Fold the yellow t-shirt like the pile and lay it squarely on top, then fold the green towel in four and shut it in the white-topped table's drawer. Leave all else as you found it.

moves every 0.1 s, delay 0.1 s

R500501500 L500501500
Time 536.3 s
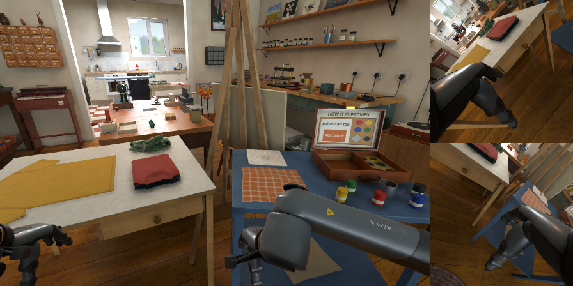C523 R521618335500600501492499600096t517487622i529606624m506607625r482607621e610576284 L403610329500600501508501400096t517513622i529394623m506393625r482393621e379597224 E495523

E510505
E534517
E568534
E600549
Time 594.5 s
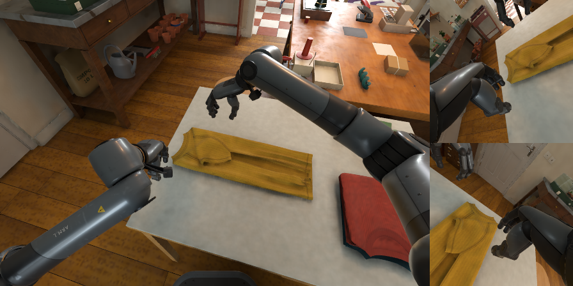C552 R504616373500600500404500530044t517517623i526577625m506577625r485577621e585578300 L460626325500600500493500400043t517483624i526423624m506423625r485423621e394604242 E500552

R491504503 L504500508500514500500
R490504503 L504500509500515500500
R490504503 L505501509500516499500
R490505503 L505501509500517499500
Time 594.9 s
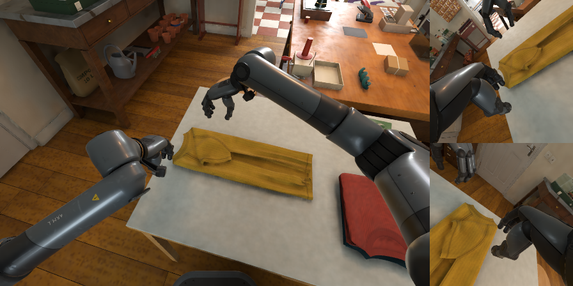C552 R499618374500600500404500530044t517517623i526577625m506577625r485577621e581578301 L462626329500600500471500404043t517483624i526423624m506423625r485423621e391601245 E500552

R490506503 L505502509500517500500
R490506503 L505502509500517500500
R490506503 L505502509500517499500
R491506503500501501500 L505502509500517499500
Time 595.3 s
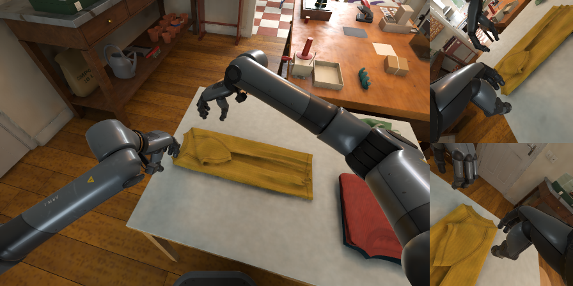C552 R495620376500600500404500530044t517517623i526577625m506577625r485577621e577579302 L464627333500600500447500415043t517483624i526423624m506423625r485423621e389597250 E500552

R491507502 L504502508500517500500
R492507503500500500500 L504502508500517500500
R492507502 L505503508500517499500
R492507502 L505503507500517499500
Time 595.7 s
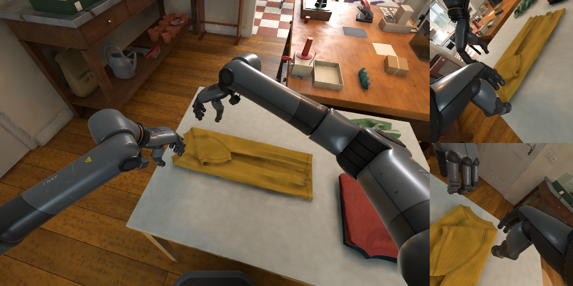C552 R492623377500600500405500530044t517517623i526577625m506577625r485577621e574580303 L466628336500600500429500429043t517483624i526423624m506423625r485423621e388594254 E500552

R492508502 L504503507500517500500
R493507502 L504503507500517500500
R494508502 L504504507500517500500
R494508502 L505505507500517500500
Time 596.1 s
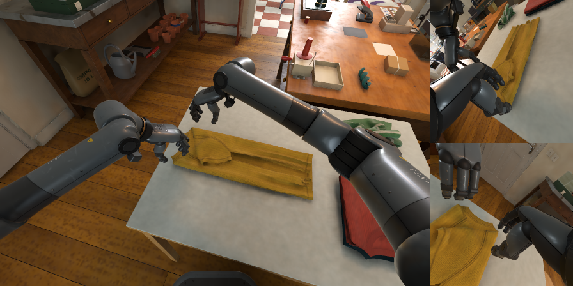C552 R488627378500600500405500530044t517517623i526577625m506577625r485577621e570581304 L468629340500600500412500452043t517483624i526423624m506423625r485423621e388591262 E500552

R494508501 L505506506500517500500
R494508501 L504506506500517500500
R494509501 L504506506500517500500
R495510502 L504507506500517499500
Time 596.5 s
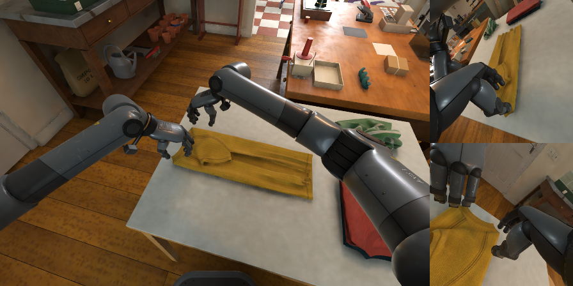C552 R486630378500600500405500530044t517517623i526577625m506577625r485577621e567582304 L470632342500600500403500476043t517483624i526423624m506423625r485423621e391590269 E500552

R495510501 L504508506500517499500
R495510501 L504508506500517500500
R495510501 L503508506500517500500
R495510501 L503508505500516500500
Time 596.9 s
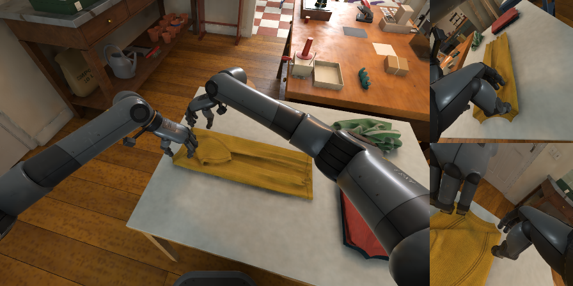C552 R483635379500600500405500530044t517517623i526577625m506577625r485577621e563583304 L471636345500600500400500502043t517483624i526423624m506423625r485423621e396590276 E500552

R496510501 L503508504500514500500
R498508501 L503507503500511500500
R498506500 L502504503500509500500
R499504500 L501503501500506500500
